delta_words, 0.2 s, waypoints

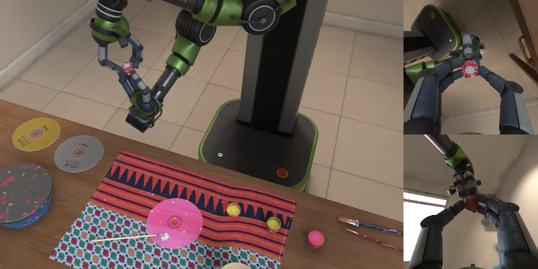R -187 610 792, -20 -98 -3, -69 12 71, 15, tips 0 -18 144, 12 15 146, -12 14 146. L -194 583 791, 19 98 8, -86 20 -47, 24, tips 0 21 144, 12 -21 146, -12 -20 146. Camera 702, 1 73 68, 100 -1 0

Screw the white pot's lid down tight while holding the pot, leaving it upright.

R right 0 tipaway 0 close 15t500517494i500486495m500488496 L right 0 tipaway 0 open 2t500502500i500498500m500498500
